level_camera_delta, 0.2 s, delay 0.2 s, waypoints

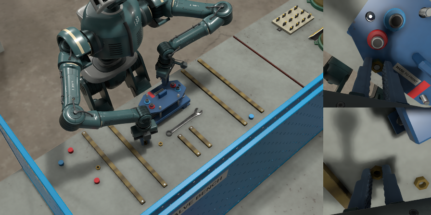R -81 1533 973, 1 100 0, 92 0 38, 17. L 14 1412 1229, 0 100 0, -40 0 -92, 17. Base. Camera 2364, 0 80 61, 100 0 0

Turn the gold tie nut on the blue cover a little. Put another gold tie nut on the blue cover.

R500500500501500501484 L500500500500579500483 B500500500
